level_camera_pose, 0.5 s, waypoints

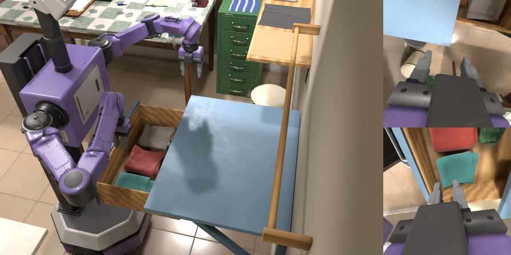R -306 1032 979, 0 100 -2, 97 0 -26, 24. L -29 934 1307, 0 100 0, -97 0 26, 61. Base. Camera 1865, -2 70 72, 100 3 0
R424758495500600498597500474024 L493733577500600500403500526061 B500500500

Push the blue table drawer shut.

R424756497502600499597498474023
